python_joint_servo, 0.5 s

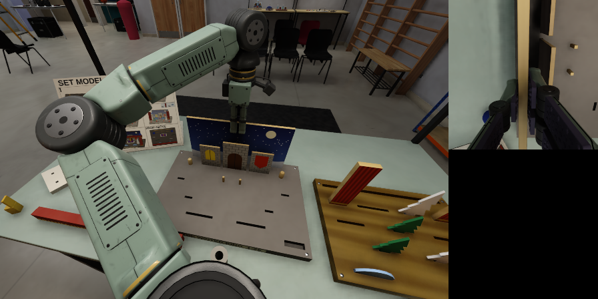R joints -33 109 68 101 66 107 40, 646 -162 156, 0 0 -100, -91 41 0, 8. Torso joints 608. Base. Camera 236 -19 468, 71 -17 -69, -23 -97 0
arm.servo_j([-0.582, 1.907, 1.184, 1.754, 1.154, 1.867, 0.696])
arm.gripper.move(0.008)
torso.move(0.608)
base.move(0.000, 0.000, 0.000)

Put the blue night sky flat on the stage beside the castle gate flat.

arm.servo_j([-0.585, 1.898, 1.191, 1.766, 1.162, 1.858, 0.693])
arm.gripper.move(0.018)
